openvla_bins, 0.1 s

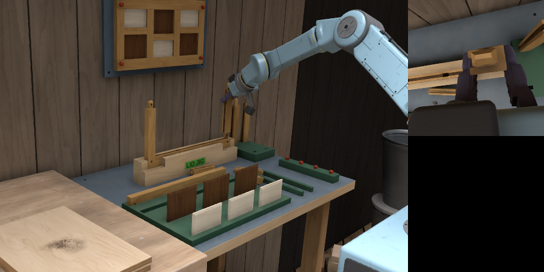R 70 -122 1570, -57 45 69, 70 -16 69, 25. Base. Camera 511, 5 -96 -28

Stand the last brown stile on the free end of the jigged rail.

128 130 128 128 128 128 0 128 128 128
